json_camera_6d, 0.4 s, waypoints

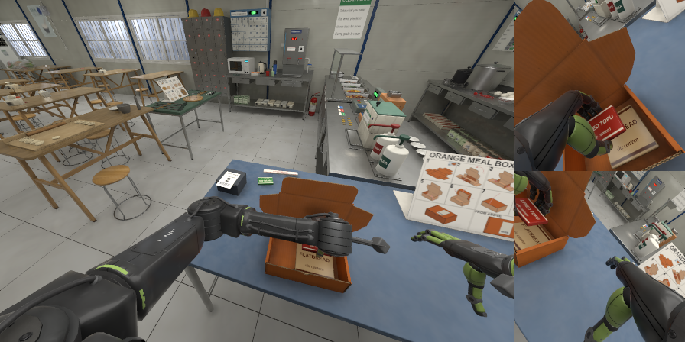R 462 255 433, 0 80 60, -6 -60 80, 96, tips 15 -36 106, 21 130 107, 4 130 108, -13 131 104, -31 125 83. L 197 226 544, 1 79 61, -24 59 -77, 52, tips 14 -10 124, 21 -77 126, 4 -78 125, -13 -77 121, -28 -74 109. Base. Camera 625, 0 -79 -61
{"right": {"position": [0.462, 0.255, 0.433], "rotation": [-0.998, 0.033, -0.049, -0.059, -0.603, 0.796], "gripper": 0.096, "thumb": [0.015, -0.036, 0.106], "index": [0.021, 0.130, 0.107], "middle": [0.004, 0.130, 0.108], "ring": [-0.013, 0.131, 0.104], "little": [-0.031, 0.125, 0.083]}, "left": {"position": [0.197, 0.226, 0.544], "rotation": [0.971, 0.141, -0.195, -0.240, 0.594, -0.768], "gripper": 0.052, "thumb": [0.014, -0.010, 0.124], "index": [0.021, -0.077, 0.126], "middle": [0.004, -0.078, 0.125], "ring": [-0.013, -0.077, 0.121], "little": [-0.028, -0.074, 0.109]}, "base": [0.000, 0.000, 0.000]}

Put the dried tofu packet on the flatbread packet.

{"right": {"position": [0.462, 0.255, 0.433], "rotation": [-0.998, 0.034, -0.048, -0.059, -0.604, 0.795], "gripper": 0.096, "thumb": [0.015, -0.036, 0.107], "index": [0.021, 0.129, 0.107], "middle": [0.004, 0.130, 0.108], "ring": [-0.013, 0.131, 0.104], "little": [-0.030, 0.125, 0.083]}, "left": {"position": [0.197, 0.276, 0.582], "rotation": [0.971, 0.140, -0.195, -0.239, 0.595, -0.767], "gripper": 0.038, "thumb": [0.016, -0.035, 0.120], "index": [0.020, -0.062, 0.123], "middle": [0.004, -0.071, 0.124], "ring": [-0.013, -0.074, 0.121], "little": [-0.028, -0.074, 0.109]}, "base": [0.000, 0.000, 0.000]}
